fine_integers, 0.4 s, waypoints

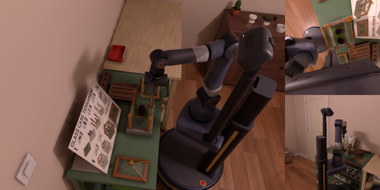R 304 248 295, 1 0 -100, 91 42 1, 3. Base. Camera 8 924 1143, 30 -57 -77, -85 -52 5
30411,24792,29471,16867,26451,82,274,0,0,0

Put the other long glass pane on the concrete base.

30379,24794,28582,16872,26450,81,0,6,4,-1
